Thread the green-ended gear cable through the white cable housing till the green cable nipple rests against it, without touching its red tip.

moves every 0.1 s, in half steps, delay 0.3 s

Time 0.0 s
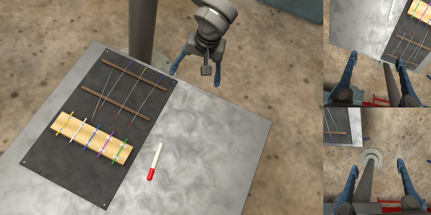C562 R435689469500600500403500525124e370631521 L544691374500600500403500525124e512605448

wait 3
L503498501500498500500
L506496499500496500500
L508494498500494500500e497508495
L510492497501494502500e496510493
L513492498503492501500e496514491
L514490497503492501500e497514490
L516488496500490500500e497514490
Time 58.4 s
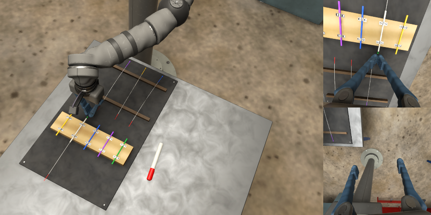C562 R435688469500600500403500525124e370631521 L461742365497600494410500544000e527672423

hold
hold
hold
hold
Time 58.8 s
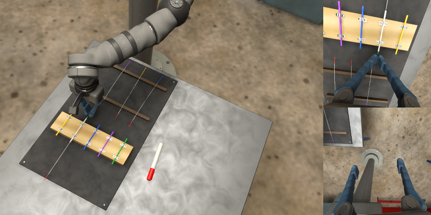C562 R435688469500600500403500525124e370631521 L461742365497600494410500544000e527672423

hold
hold
hold
hold
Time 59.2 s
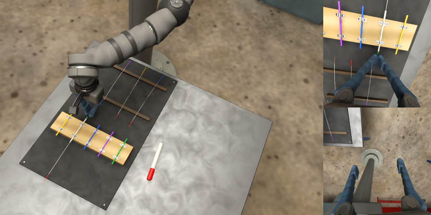C562 R435688469500600500403500525124e370631521 L461742365497600494410500544000e527672423

hold
hold
hold
hold
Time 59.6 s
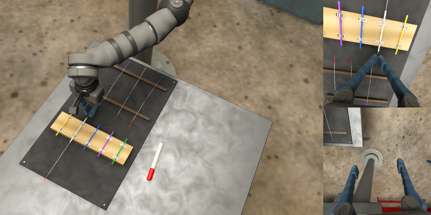C562 R435688469500600500403500525124e370631521 L461742365497600494410500544000e527672423

hold
hold
hold
hold
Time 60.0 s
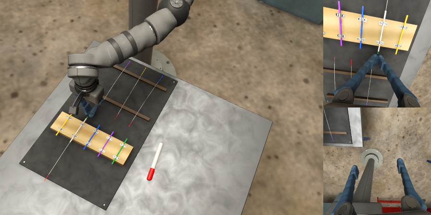C562 R435688469500600500403500525124e370631521 L461742365497600494410500544000e527672423

hold
hold
hold
hold
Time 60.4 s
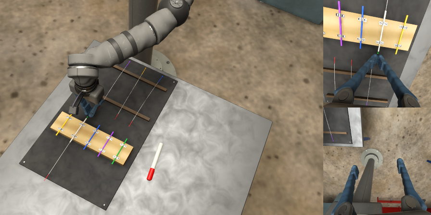C562 R435688469500600500403500525124e370631521 L461742365497600494410500544000e527672423

hold
hold
hold
hold
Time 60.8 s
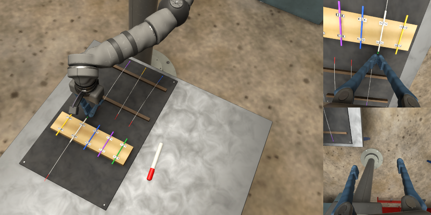C562 R435688469500600500403500525124e370631521 L461742365497600494410500544000e527672423

hold
hold
hold
hold
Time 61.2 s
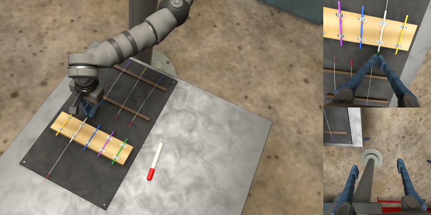C562 R435688469500600500403500525124e370631521 L461742365497600494410500544000e527672423

hold
hold
hold
hold
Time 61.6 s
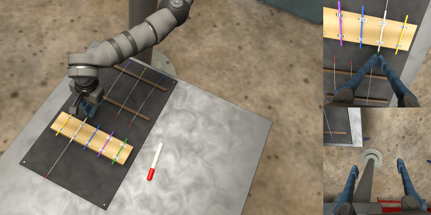C562 R435688469500600500403500525124e370631521 L461742365497600494410500544000e527672423

hold
hold
hold
hold
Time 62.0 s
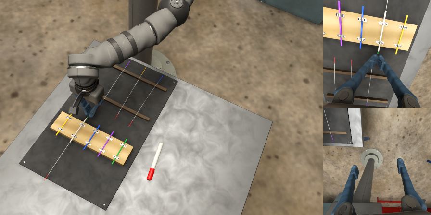C562 R435688469500600500403500525124e370631521 L461742365497600494410500544000e527672423

hold
hold
hold
hold
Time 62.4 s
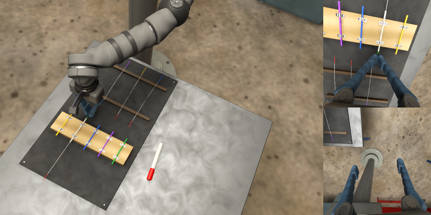C562 R435688469500600500403500525124e370631521 L461742365497600494410500544000e527672423

hold
hold
hold
hold
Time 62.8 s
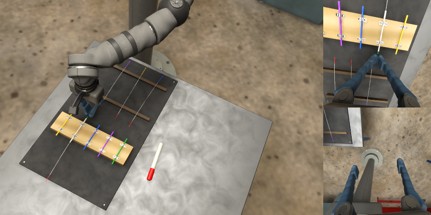C562 R435688469500600500403500525124e370631521 L461742365497600494410500544000e527672423

hold
hold
hold
hold
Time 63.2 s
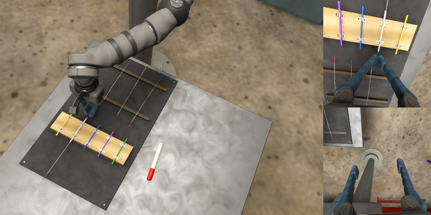C562 R435688469500600500403500525124e370631521 L461742365497600494410500544000e527672423

hold
hold
hold
hold
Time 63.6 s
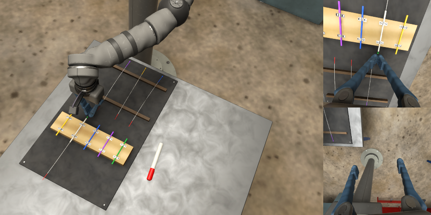C562 R435688469500600500403500525124e370631521 L461742365497600494410500544000e527672423

hold
hold
hold
hold
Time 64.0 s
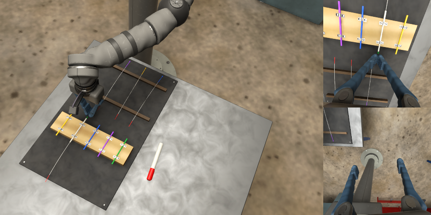C562 R435688469500600500403500525124e370631521 L461742365497600494410500544000e527672423

hold
hold
hold
hold
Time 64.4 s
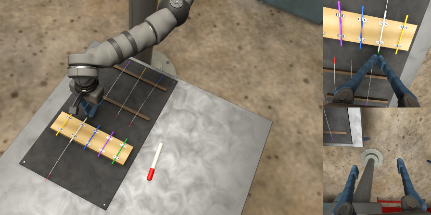C562 R435688469500600500403500525124e370631521 L461742365497600494410500544000e527672423

hold
hold
hold
hold
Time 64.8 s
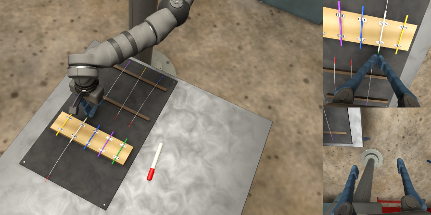C562 R435688469500600500403500525124e370631521 L461742365497600494410500544000e527672423

hold
hold
hold
hold
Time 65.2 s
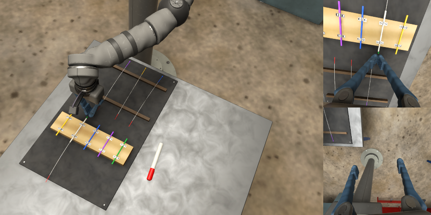C562 R435688469500600500403500525124e370631521 L461742365497600494410500544000e527672423

hold
hold
hold
hold
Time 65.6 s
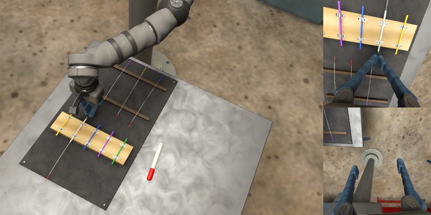C562 R435688469500600500403500525124e370631521 L461742365497600494410500544000e527672423

hold
hold
hold
hold
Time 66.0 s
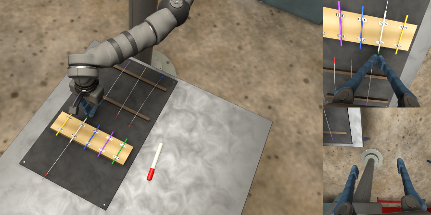C562 R435688469500600500403500525124e370631521 L461742365497600494410500544000e527672423

hold
hold
hold
hold
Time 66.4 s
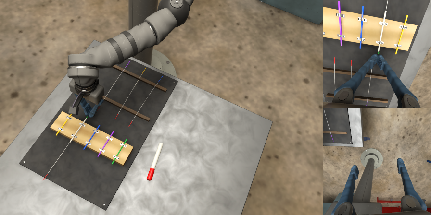C562 R435688469500600500403500525124e370631521 L461742365497600494410500544000e527672423

hold
hold
hold
hold
